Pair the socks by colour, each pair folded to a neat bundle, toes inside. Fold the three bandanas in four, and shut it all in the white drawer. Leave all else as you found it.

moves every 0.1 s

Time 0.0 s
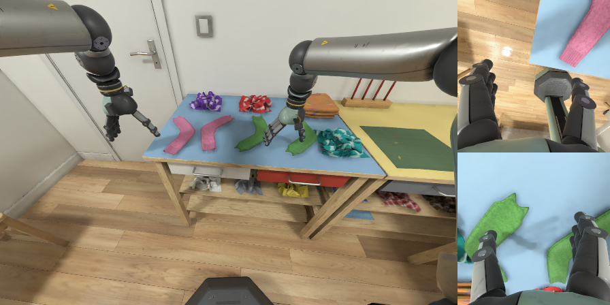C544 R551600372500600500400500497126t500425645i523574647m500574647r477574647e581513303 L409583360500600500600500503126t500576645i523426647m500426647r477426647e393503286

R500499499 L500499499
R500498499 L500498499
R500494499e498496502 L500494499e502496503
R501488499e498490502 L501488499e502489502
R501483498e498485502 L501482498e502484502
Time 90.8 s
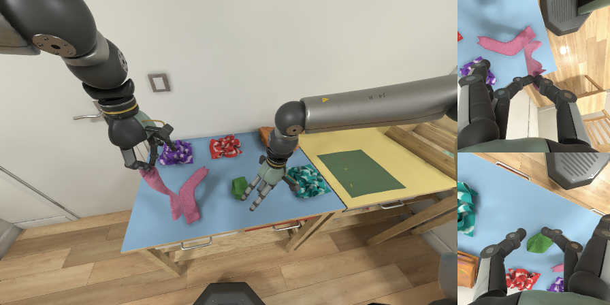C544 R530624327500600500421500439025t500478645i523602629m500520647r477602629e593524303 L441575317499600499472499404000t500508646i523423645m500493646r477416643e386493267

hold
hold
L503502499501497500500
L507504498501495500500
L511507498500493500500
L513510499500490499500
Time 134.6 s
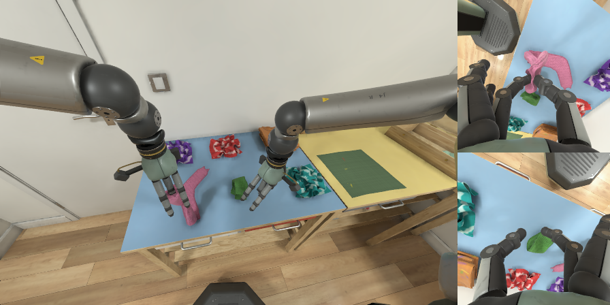C544 R530624327500600500421500439025t500478645i523602629m500520647r477602629e593523303 L449600315500600500448501585000t500508646i523422645m500492649r477423645e389498278

L497511509
L496509511500502500500e498513513
L495508513500503500500e496514512
L494508514
L495508514501502500500e499511510
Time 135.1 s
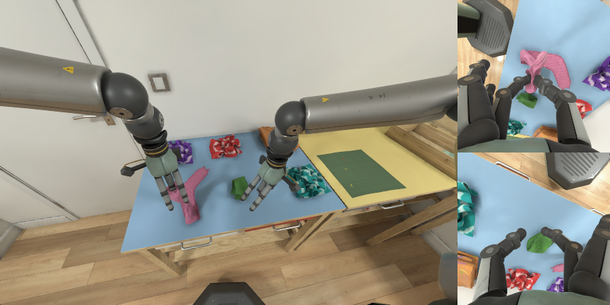C544 R530624327500600500421500439025t500478645i523602629m500520647r477602629e593524303 L447606323500600500451500587000t500508646i523422645m500492649r477423645e389503283

L496508514501502500500e497515512
L496508514500502500500e500513511
L496508513500503500500
L497509513501505500500
L498509513501505500500
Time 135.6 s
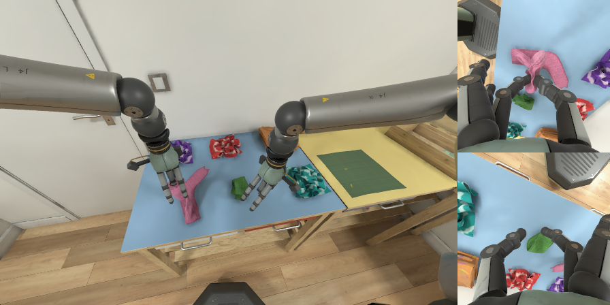C544 R530624327500600500421500439025t500478645i523602629m500520647r477602629e593523303 L444611331500600500457500590000t500508646i523422645m500492649r477423645e389509288

L498509512500504500500
L498509513500504500500e503510510
L498510513500505500500e500515511
L497510513501505500500e501514510
L497509512501504500500
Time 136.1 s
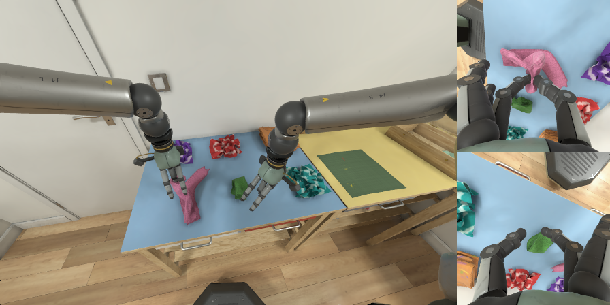C544 R530624327500600500421500439025t500478645i523602629m500520647r477602629e593523303 L443617338500600500465500594000t500508646i523422645m500492649r477423645e390515293

L498509512500504500500
L498510512500505500500
L498510512501505500500
L498509512501504500500
L499507510500503500500e502512508
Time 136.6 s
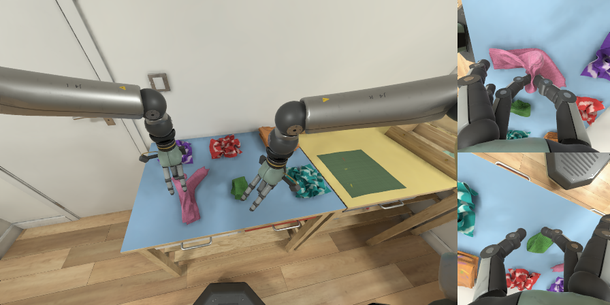C544 R530624327500600500421500439025t500478645i523602629m500520647r477602629e593523303 L442622346500600500473500596000t500508646i523422645m500492649r477423645e393518297

L499505506500503500500e500513507
L499502502
hold
hold
hold
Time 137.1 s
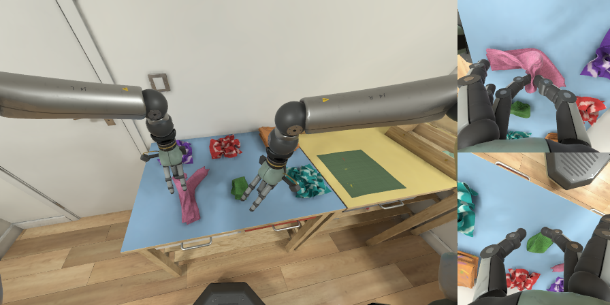C544 R530624327500600500421500439025t500478645i523602629m500520647r477602629e593524303 L441624347500600500475500597000t500508646i523422645m500492649r477423645e393521298

hold
hold
L500500499
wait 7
L502501502500502500500
L503503505500505500500
L504506508500507500500
